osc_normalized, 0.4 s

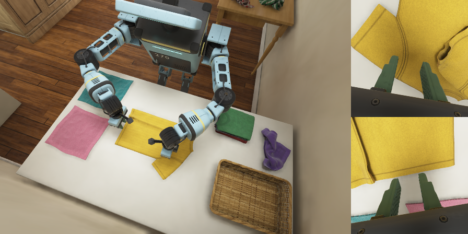R 567 -124 92, 0 0 -100, 100 0 0, 30. L 633 173 91, 0 -1 -100, -100 1 0, 37. Base. Camera 877 242 969, -46 -10 -88, -30 95 5

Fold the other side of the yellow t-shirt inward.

[0.000, 0.000, 0.000, 0.000, 0.000, 0.000, 0.45, 0.000, 0.000, 0.000, 0.000, 0.000, 0.000, 0.33, 0.424, -0.036, -0.004]
